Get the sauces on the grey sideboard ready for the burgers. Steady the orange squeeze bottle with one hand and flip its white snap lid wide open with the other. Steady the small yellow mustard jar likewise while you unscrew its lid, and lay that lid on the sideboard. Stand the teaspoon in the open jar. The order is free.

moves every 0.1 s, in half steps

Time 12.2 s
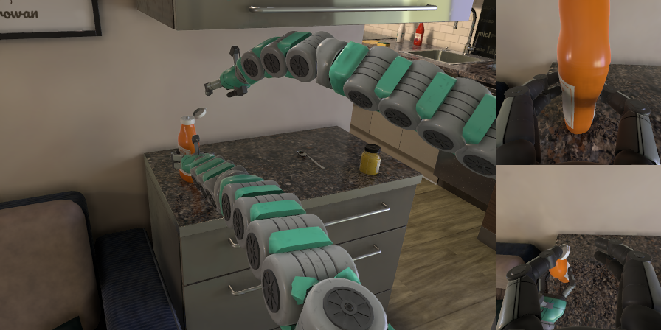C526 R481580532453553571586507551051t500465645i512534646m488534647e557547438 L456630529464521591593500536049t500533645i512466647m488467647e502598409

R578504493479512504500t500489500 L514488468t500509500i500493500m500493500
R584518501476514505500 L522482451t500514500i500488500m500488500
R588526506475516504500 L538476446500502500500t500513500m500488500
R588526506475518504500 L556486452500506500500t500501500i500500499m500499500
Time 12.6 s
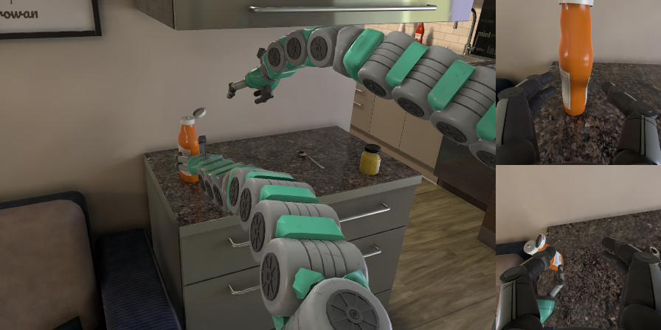C526 R499584533458563566590518540069t500457645i512542646m488542647e562540434 L463626519465521591593500536072t500545645i512456647m488456647e505588402

R586524505478518503500 L579492472500510500500t500502500i500498500m500498500
R588524506478518503500e530484507 L600502490498512499500t500506500i500494500m500494500
R590526507476518502500 L616504505498512499500
R587526508476518502500 L622508511498514499500
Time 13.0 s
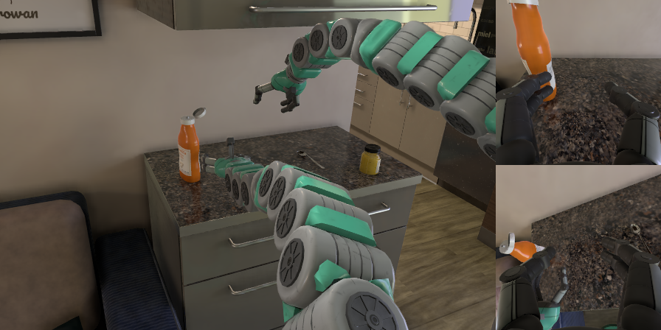C526 R518590534464572559593526524069t500456645i512542646m488543647e569535435 L485627518473521594596500528081t500550645i512451647m488452647e518585398

R587526508478520503500 L620506513498514499500
R591526509478522503500 L620508513498514499500
R590526507477522500500 L619508512499514502500
R587526508477524500500 L619510512499514502500
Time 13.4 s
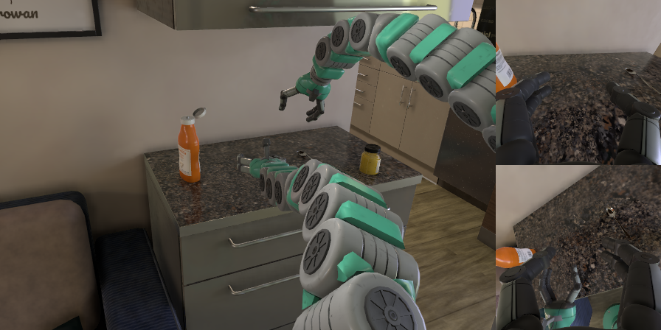C526 R537595536472581552595530505069t500456645i512542646m488543647e576533439 L511628521482522596598500518083t500551645i512450647m488450647e532585398

R587524508479528502500 L617508511498514499500
R590524507479530502500 L622510511498514499500
R587524508479532502500 L620510510500514500500
R588524509479534502500 L620510510503514500500
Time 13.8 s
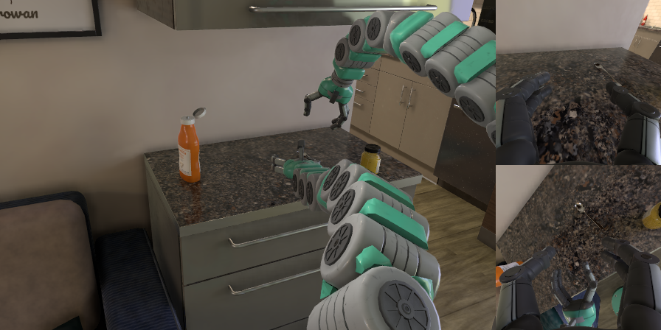C526 R556601538481588544593531479069t500456645i512542646m488543647e584532445 L536630524492522597600500508083t500551645i512450647m488450647e545586400

R588524506479534502500 L618510509504514501500
R590524507479534502500 L620508507504516501500
R588524509479534502500 L620506507506516499500e554512508
R587524508479534502500 L620506507506514499500e556514512
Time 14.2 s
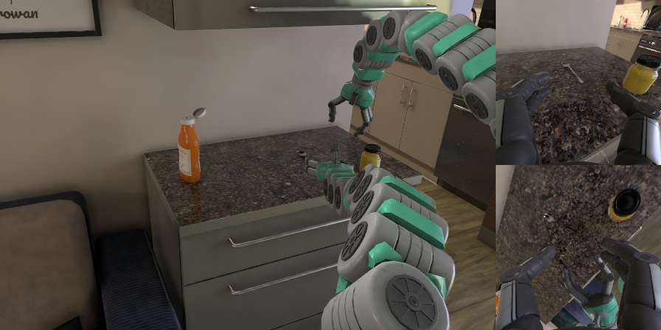C526 R576606540490594534583526451069t500456645i512542646m488543647e594533453 L563632526503519598600500497083t500551645i512450647m488450647e557588402

R586524509480534500500 L620508507506514499500e553518512
R587526508480534500500 L617508508506514499500e546522512
R584524508482532501500 L612510507504514501500
R578522506483530502500 L604510505504512501500
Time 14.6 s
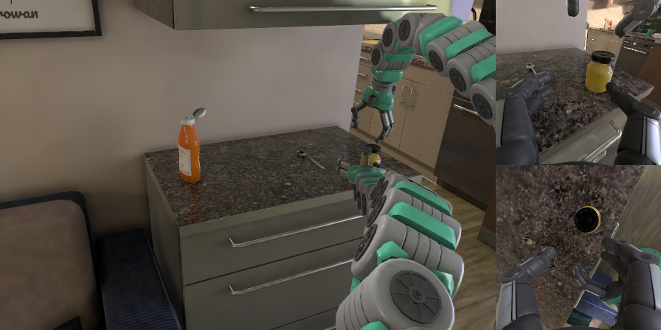C526 R593611541496597522569519430069t500456645i512542646m488543647e605536463 L587634528512516598599501487083t500551645i512450647m488450647e567592404

R558516506489524502500 L576504505504510498500
R536510502492514501500 L549500504
R516506502496506499500 L523500502
L509502502500502500500
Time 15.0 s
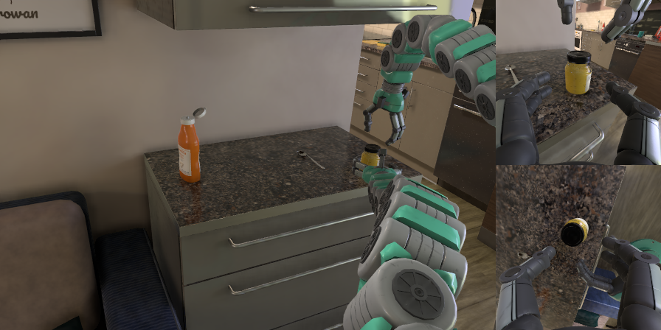C526 R601613542498598517561515423069t500456645i512542646m488543647e611538467 L596634529516514598599500484083t500551645i512450647m488450647e572595406

hold
R499498502500500500500
L501502498
R500500500
hold
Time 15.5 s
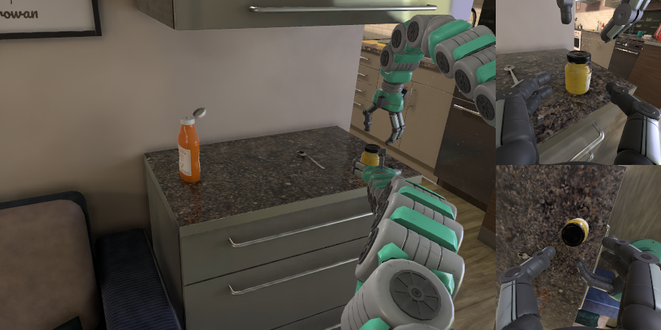C526 R601613542498598517561515422069t500456645i512542646m488543647e611539468 L596634529516514598599500484083t500551645i512450647m488450647e572595406

hold
L501504508
L503506520
R498500499 L508512536
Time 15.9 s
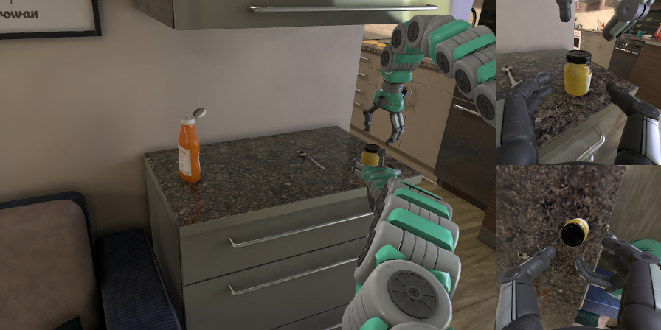C526 R601613542498598517561515423069t500456645i512542646m488543647e611539468 L597635532516514598599500484083t500551645i512450647m488450647e571597408

L509516552t500495500i500502500m500502500
L511516556i500504500m500504500
L507514550
L507508540t500501500i500500499m500500499
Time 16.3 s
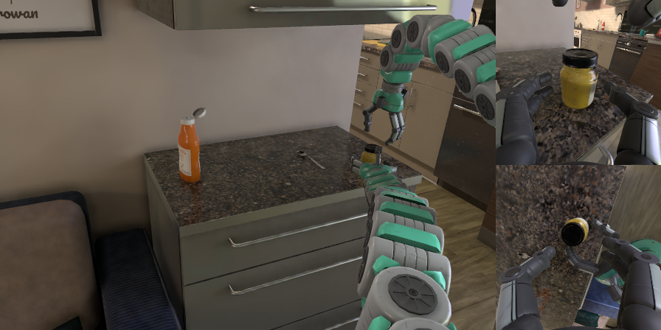C526 R600613542498598517561515423069t500456645i512542646m488543647e611538467 L599639543517514598599500483076t500546645i512453647m488453647e571606417

R500500497 L506508529t500493500i500506500m500505500
L501502518t500501500i500502500m500502500
L500498510t500496500i500505500m500505500
Lt500502500i500499500m500501500
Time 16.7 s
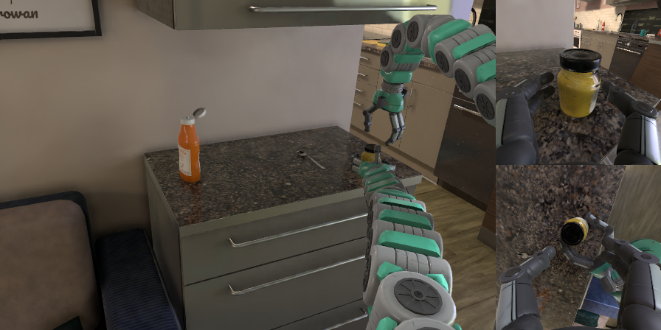C526 R600613541498598517561515423069t500456645i512542646m488543647e611538467 L599639546517514598599500483071t500544645i512457647m488457647e573610420

L499502502i500499500m500499500
Lt500498500i500503500m500503500
Lt500495500i500505500m500505500
Lm500505500
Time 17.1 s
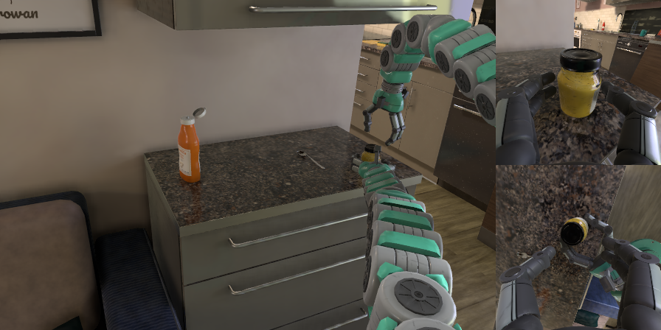C526 R600613541498598517561515423069t500456645i512542646m488543647e611538467 L599639546516514598599500483066t500542646i512459647m488459647e573611420

Lt500495500i500505500m500505500
Lt500495500i500505500m500505500
Lt500495500i500505500m500505500
Lt500495500i500505500m500505500
Lt500501500i500505500m500501500
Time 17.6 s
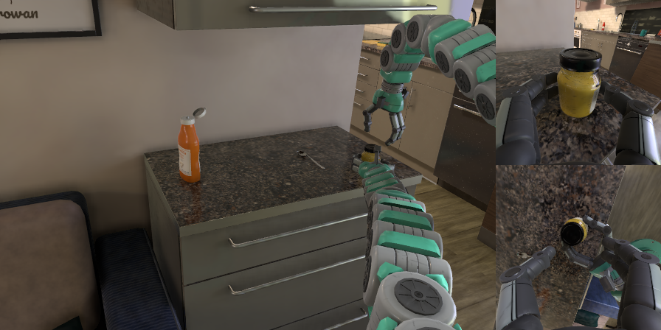C526 R600613541498598517561515423069t500456645i512542646m488543647e611538467 L599639546516514598599500483057t500538646i512465647m488464647e573611420

Lt500494499m500504499
Lt500481496i500513498m500514498
Lt500468491i500521495m500523495
Lt500466488i500525493m500526493
Lt500466488i500526493m500527493
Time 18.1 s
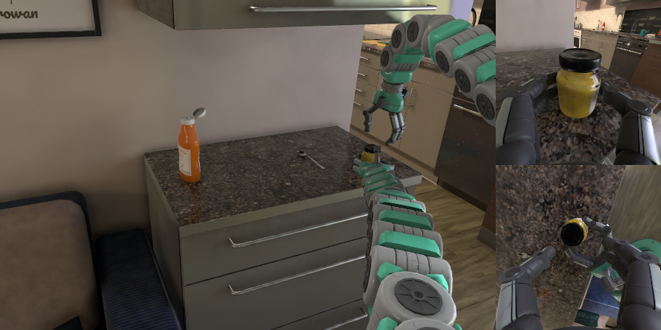C526 R600613541498598517561515423069t500456645i512542646m488543647e611538467 L599639546516514598599500483052t500535645i512466647m488465646e573611420

R500502500 L500498500502500501500i500527493m500528493
R499504502e503510502 L501494498504500501500
R500512503 L501492496512500501500
R500522503 L499488494519500502500
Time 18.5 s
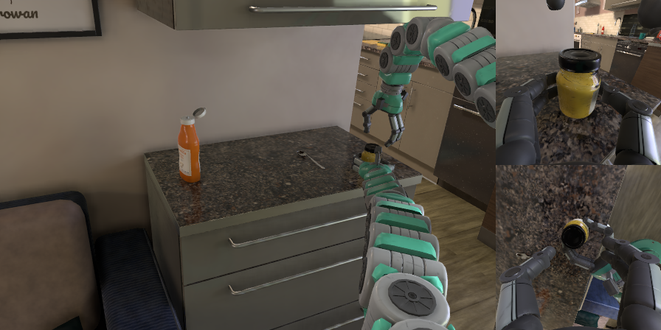C526 R600615542498598517562515423069t500456645i512542646m488543647e611540467 L599638546516509598599502484052t500534645i512466647m488465646e572612419

R499530504 L500492493520500503500
R500536507 L502494494519500502500
R501534506 L501494496514500501500
R500528503
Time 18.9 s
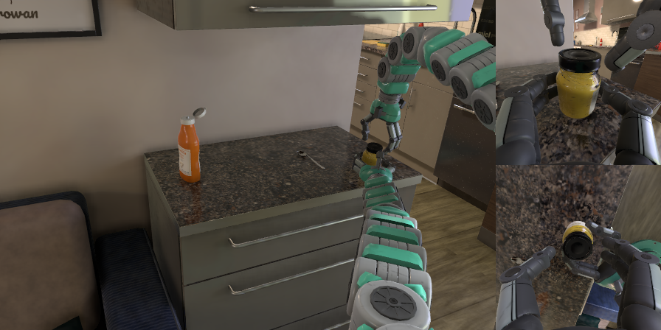C526 R600622543498598517561515423069t500456645i512542646m488543647e611543469 L600637544516498599599505484052t500534645i512466647m488465646e570619418

R499516502
R499508502
hold
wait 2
R500502500t500505500i500495500m500495500
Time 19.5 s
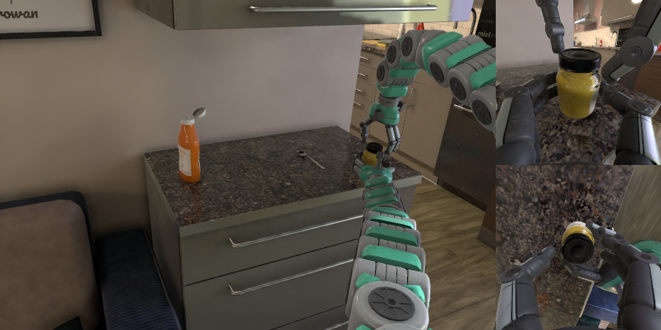C526 R600624543498598517561515423069t500456645i512542646m488543647e610544469 L599637545516497599599505484052t500534645i512466647m488465646e570620418

hold
Rt500505500m500495500
Rt500505500i500495500m500495500
Rt500505500i500495500m500495500
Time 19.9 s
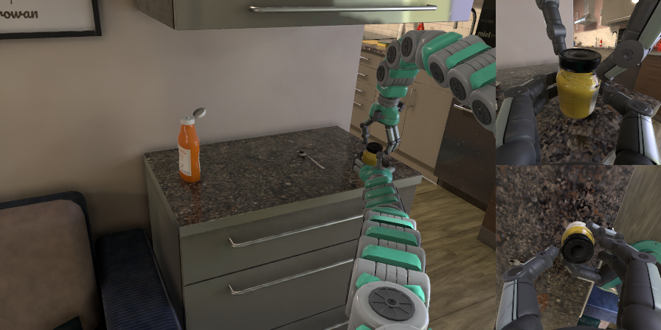C526 R600624543498598517561515423059t500462645i512538646m488538647e610544470 L599637545516497599599505484052t500534645i512466647m488465646e570620418

Rt500505500i500495500m500495500
Rt500505500i500495500m500495500
Rt500505500i500495500m500495500
R498500499t500505500i500495500m500495500
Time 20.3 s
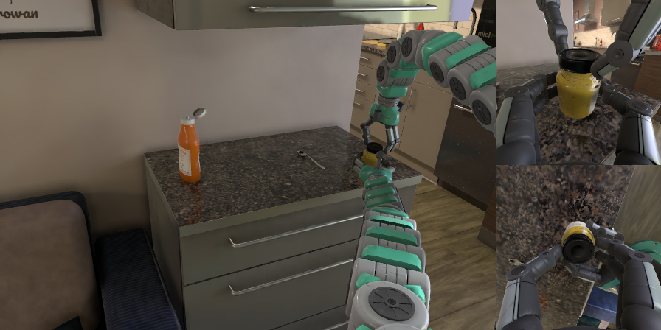C526 R600624543498598517561515423048t500467646i512532646m488532647e610544470 L600637545516497599599505484052t500534645i512466647m488465646e570620418

Rt500499500i500495500m500495500
R500500500i500495500m500498500
Rt500513497i500493499m500492498
Rt500527492i500485496m500484495
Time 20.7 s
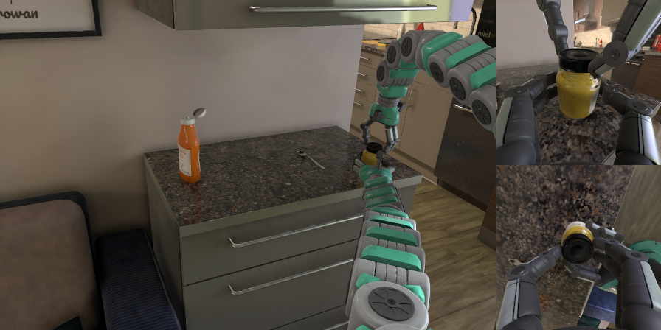C526 R600624543498598517561515423045t500467646i512528646m488529647e610544469 L599637545516497599599505484052t500534645i512466647m488465646e570620418

R500500500500498500500t500536486i500478493m500476492
R500500500500490497500t500533486i500477492
R500500500501478496500t500533487i500475492m500474492
R500498500501468496500t500532487
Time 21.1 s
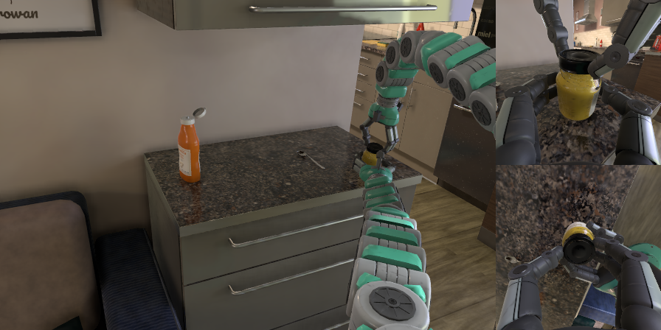C526 R600624543498599517567514427041t500471645i512528646m488529646e610544470 L599637545516497599599505484051t500534645i512467647m488466646e570620418

R500498500502460494500
R502498501500458493500
R502498501500456493500e506508499 L500500500
R500500500500456493500e507508498
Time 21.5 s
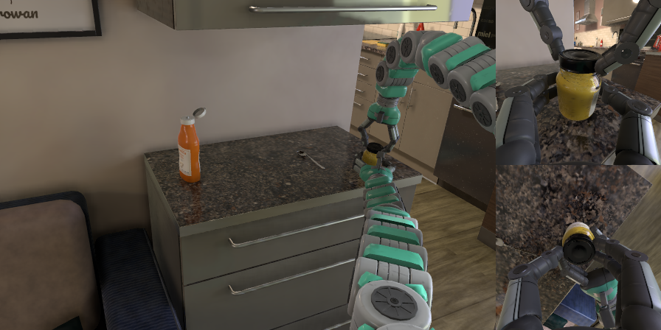C526 R600624543498599517586510450041t500471645i512528646m488529646e611545470 L599637545515497599599505485051t500534645i512467647m488466646e570619418

R500498500502458494500e505506496
R500498500501468496500
R500498500502480497500
R501498498501490498500
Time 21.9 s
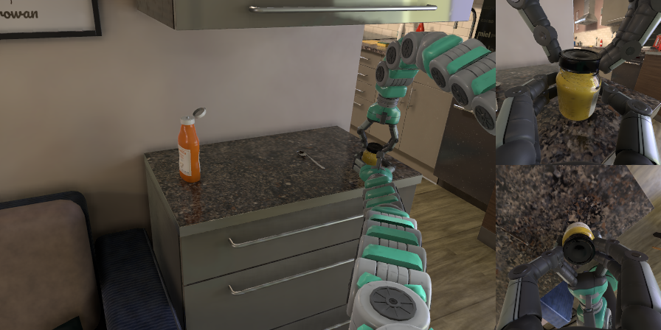C526 R600624543498598517596507472041t500471645i512528646m488529646e611546470 L599637545516497599599505484051t500534645i512467647m488466646e570620418

hold
hold
hold
R500498500501476496500
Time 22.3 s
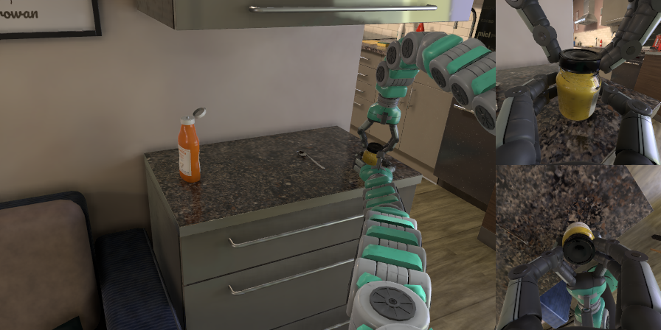C526 R600624543498598517597506475041t500471645i512528646m488529646e611546469 L600637545516497599599505484051t500534645i512467647m488466646e570620418

R500498500502448491500
R502498501502420487500e517514500
R502498501502402484500e528524503
R501500498500396483500e535530506
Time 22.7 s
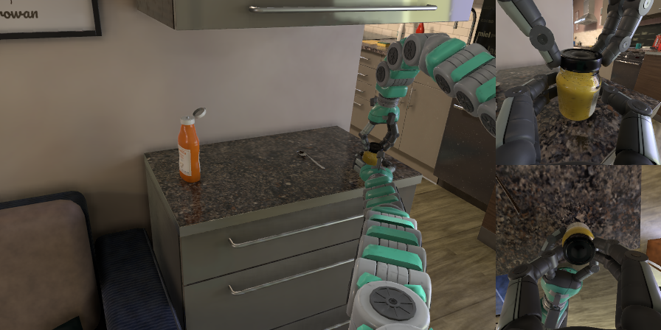C526 R600624543498598517594496535041t500471645i512528646m488529646e614549470 L599637545516497599599505484051t500534645i512467647m488466646e570620418

R500498500502396481500e541534508
R503498500503396482500e526518505
R503498500502396484500e509504502
R500498500500396483500e502498501
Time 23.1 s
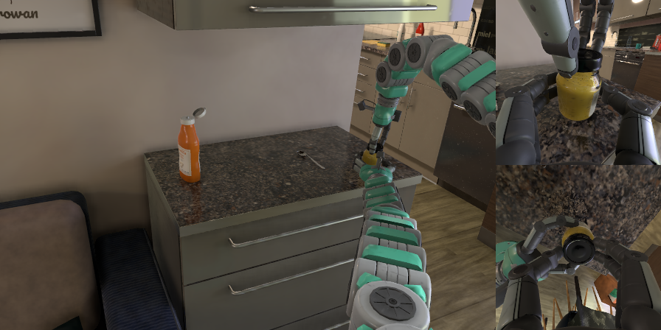C526 R600624543498598517543485589041t500471645i512528646m488529647e619553470 L600637545516497599599505484051t500534645i512467647m488466646e570620418

R499498502502396481500e502500501 L498500499
R499498502503396482500e502502501
R500498500502396484500e504500501
R500498500502396481500e503502502 L500500500
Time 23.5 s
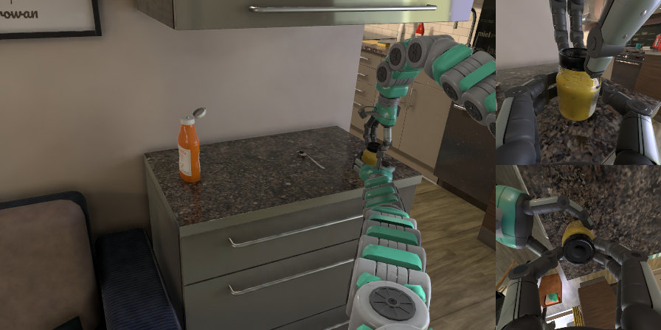C526 R600624543497599517467483593041t500471645i512528646m488529647e619553470 L599637545516498599599505484051t500534645i512467647m488466646e570620418

R500498500502396481500e503502502
R500498500503396482500e504502501 Lt500469490i500526492
R502498501503396482500e498496499
R500498500502398481500e493494500
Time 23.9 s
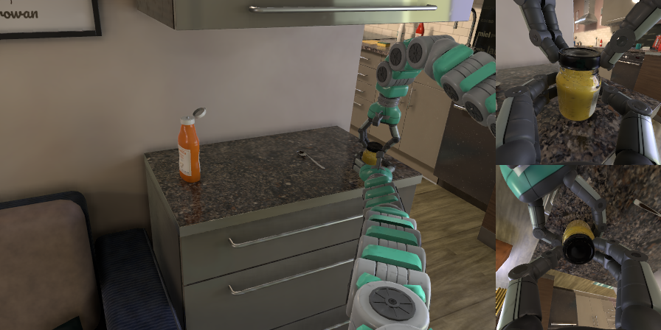C526 R600624543497598518411490544041t500471645i512528646m488529647e620553470 L599637545516498599599505484051t500534645i512467647m488466646e570620418

R500498500502398481500e496496502
R500498500502396481500e499498502
R500498500502396481500e500500500
R500498500502396481500e502502501
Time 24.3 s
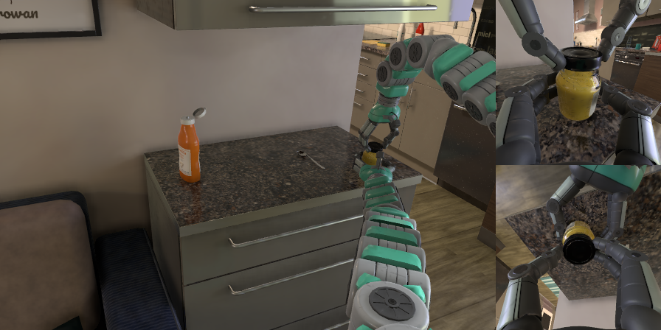C526 R600624543497598517405503470041t500471645i512528646m488529647e619553471 L599637545516497599599505484051t500534645i512467647m488466647e570620418

R500498500502398481500e502502501
R500498500502398481500e500502500
R500498500503398482500e494496498
R500498500503398482500e497500498
